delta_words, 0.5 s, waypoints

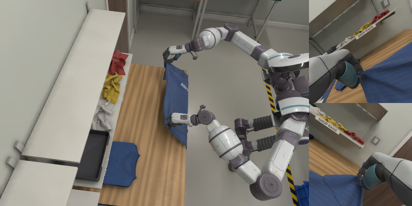R 176 1182 1232, -35 94 4, -93 -35 9, 0, tips 23 52 152, 30 71 155, 6 67 153. L 181 1241 725, -35 93 3, 93 36 -9, 0, tips 23 -50 151, 30 -71 154, 6 -72 154. Base. Camera 2194, 5 81 58, 100 -7 0

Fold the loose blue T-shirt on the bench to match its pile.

R left 60 down 56 away 6 tipaway 0t501519492i499482493m501496498 L left 44 down 39 away 5 tipleft 1 close 1t502483494i499513495m500506497 B500500500
